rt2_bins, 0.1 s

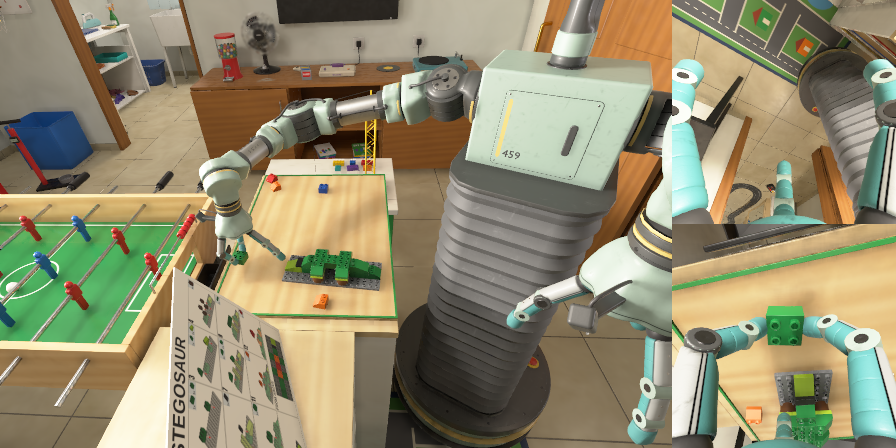R 438 -574 67, 0 0 -100, -98 20 0, 92, tips 0 -24 147, 22 13 147, -98 57 126. L 530 137 340, 0 0 -100, 0 -100 0, 142, tips 0 82 147, 71 -41 147, -71 -41 147. Base. Camera 862 31 708, -64 -45 -62, -54 84 -5

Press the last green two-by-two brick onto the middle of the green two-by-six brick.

0 124 136 130 128 128 129 117 128 128 128 128 128 128 128 128 128 128 128 128 128 128 128 0 128 128 128 128 128 128 128 128 128 128 128 128
